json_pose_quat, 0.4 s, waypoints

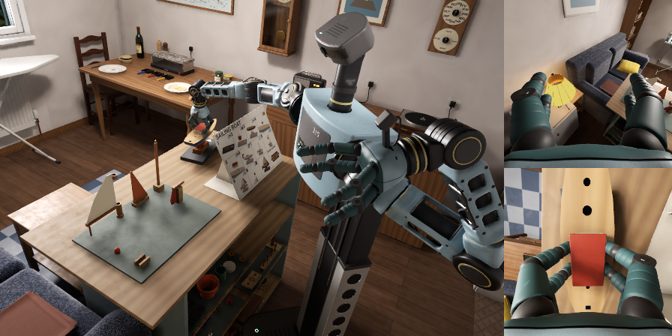R 327 -739 140, -10 -17 -98, -83 56 -1, 37, tips 18 -26 129, 19 27 130, -19 26 130, -19 -27 130. L 303 412 617, 94 -10 -32, -9 -100 3, 112, tips 19 66 131, 19 -66 131, -19 -66 131, -19 66 131. Base. Camera 542 818 924, -26 -80 -54, -96 25 8
{"right": {"position": [0.327, -0.739, 0.140], "rotation": [0.084, 0.465, -0.880, 0.053], "gripper": 0.037, "thumb": [0.018, -0.026, 0.129], "index": [0.019, 0.027, 0.130], "middle": [-0.019, 0.026, 0.130], "ring": [-0.019, -0.027, 0.130]}, "left": {"position": [0.303, 0.412, 0.617], "rotation": [0.038, 0.813, -0.030, 0.580], "gripper": 0.112, "thumb": [0.019, 0.066, 0.131], "index": [0.019, -0.066, 0.131], "middle": [-0.019, -0.066, 0.131], "ring": [-0.019, 0.066, 0.131]}, "base": [0.000, 0.000, 0.000]}

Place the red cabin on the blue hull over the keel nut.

{"right": {"position": [0.329, -0.740, 0.140], "rotation": [0.090, 0.468, -0.878, 0.047], "gripper": 0.022, "thumb": [0.018, 0.002, 0.117], "index": [0.019, -0.016, 0.106], "middle": [-0.019, -0.017, 0.106], "ring": [-0.019, 0.017, 0.106]}, "left": {"position": [0.306, 0.407, 0.618], "rotation": [0.038, 0.813, -0.031, 0.580]}}
